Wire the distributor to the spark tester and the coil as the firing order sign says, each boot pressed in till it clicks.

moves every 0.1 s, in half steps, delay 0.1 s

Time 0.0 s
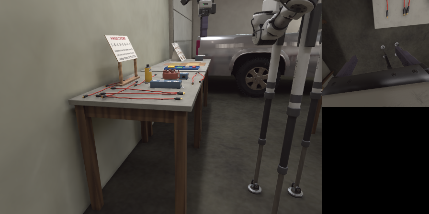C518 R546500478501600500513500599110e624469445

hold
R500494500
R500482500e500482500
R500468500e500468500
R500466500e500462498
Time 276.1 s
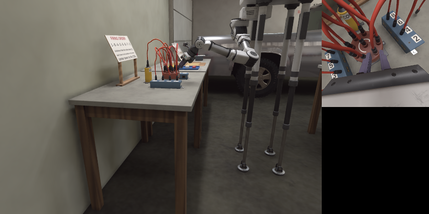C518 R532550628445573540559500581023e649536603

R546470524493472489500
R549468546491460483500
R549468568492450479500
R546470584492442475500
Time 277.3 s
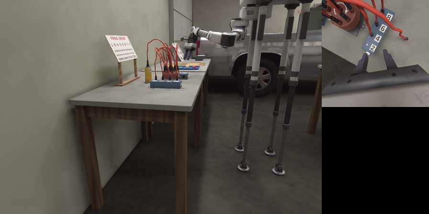C518 R549541676469594483452501588043e610504604

R481524609511430489500
R474528600513432491500
R461540585515432491500
R450546572515432493500
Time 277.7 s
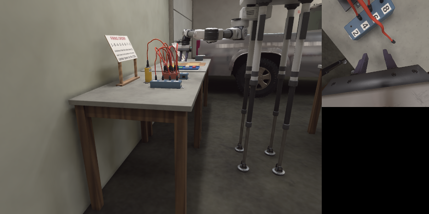C518 R545547697486597478417501556043e586494623

R441554558514432495500e459476559
R436560545514436499500
R438556527512444501500
R450558520512454501500
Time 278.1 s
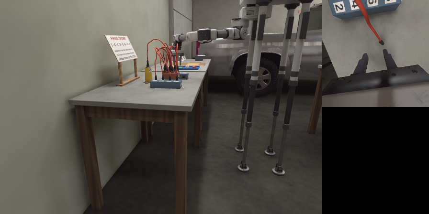C518 R533557708498599483401501513043e577495637

R463546509508468501500
R478536500506480502500
R488522495504490502500
R496512494
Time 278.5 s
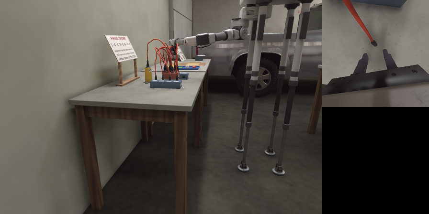C518 R526566709501599488400500492043e575503642

hold
R500502500500500500500
hold
R500500500
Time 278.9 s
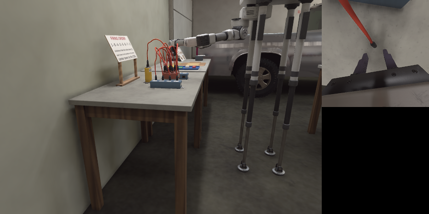C518 R526567709501599489400500491043e576504641

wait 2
R500504496498500500485
R501510492
R503518486496500500500e502498494
R504522480494500502500
